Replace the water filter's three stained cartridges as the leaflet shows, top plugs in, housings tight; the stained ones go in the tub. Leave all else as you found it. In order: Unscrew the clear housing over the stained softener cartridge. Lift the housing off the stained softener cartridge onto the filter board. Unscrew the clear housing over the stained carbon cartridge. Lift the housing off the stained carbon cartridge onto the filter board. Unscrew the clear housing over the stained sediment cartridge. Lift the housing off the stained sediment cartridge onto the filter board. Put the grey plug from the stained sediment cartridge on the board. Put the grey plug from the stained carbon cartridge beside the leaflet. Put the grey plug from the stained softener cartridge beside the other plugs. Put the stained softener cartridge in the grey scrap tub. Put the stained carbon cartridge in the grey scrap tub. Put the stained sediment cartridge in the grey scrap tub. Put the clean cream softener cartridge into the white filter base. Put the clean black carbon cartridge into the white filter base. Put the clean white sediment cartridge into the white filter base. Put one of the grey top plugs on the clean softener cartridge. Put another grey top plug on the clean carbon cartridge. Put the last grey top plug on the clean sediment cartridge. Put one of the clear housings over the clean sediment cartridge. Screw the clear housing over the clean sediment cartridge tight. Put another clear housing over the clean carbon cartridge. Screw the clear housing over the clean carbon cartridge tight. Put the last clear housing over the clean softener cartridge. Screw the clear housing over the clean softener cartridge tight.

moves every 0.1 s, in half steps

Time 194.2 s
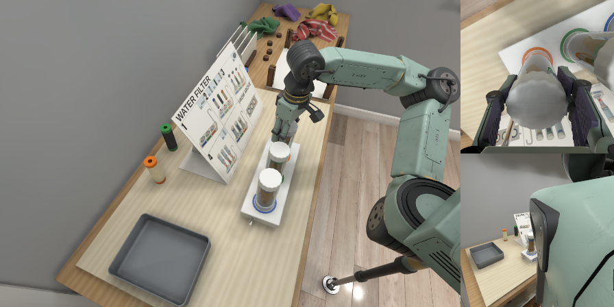C554 R541631365501600500436500423057e627595368

R500498500500472500500
Re503496498
hold
hold
R500498500500500500512
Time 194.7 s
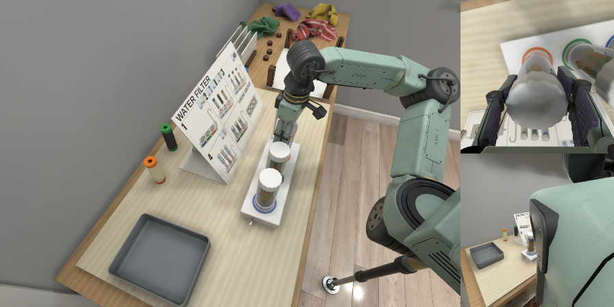C554 R541631365500600500446500416057e627595368

hold
hold
hold
R500500500500508500500
R500500500500550500500
